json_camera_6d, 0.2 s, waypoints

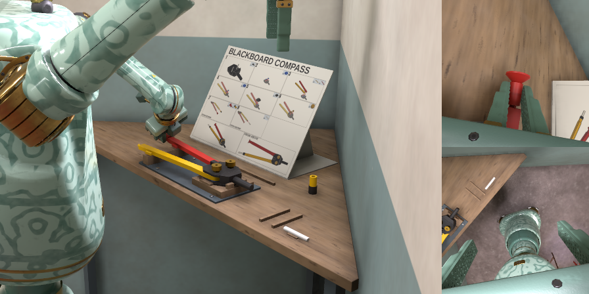R 99 -192 1177, -1 94 34, 8 34 -94, 110. L -155 -32 1908, -8 43 90, 76 -56 34, 17. Base. Camera 662, 0 -94 -34
{"right": {"position": [0.099, -0.192, 1.177], "rotation": [0.997, -0.021, 0.077, 0.079, 0.336, -0.938], "gripper": 0.110}, "left": {"position": [-0.155, -0.032, 1.908], "rotation": [-0.651, -0.705, 0.280, 0.755, -0.563, 0.335], "gripper": 0.017}, "base": [0.000, 0.000, 0.000]}

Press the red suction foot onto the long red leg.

{"right": {"position": [0.099, -0.192, 1.177], "rotation": [0.997, -0.020, 0.077, 0.079, 0.336, -0.938], "gripper": 0.110}, "left": {"position": [-0.151, -0.031, 1.904], "rotation": [-0.650, -0.706, 0.282, 0.756, -0.563, 0.335], "gripper": 0.008}, "base": [0.000, 0.000, 0.000]}
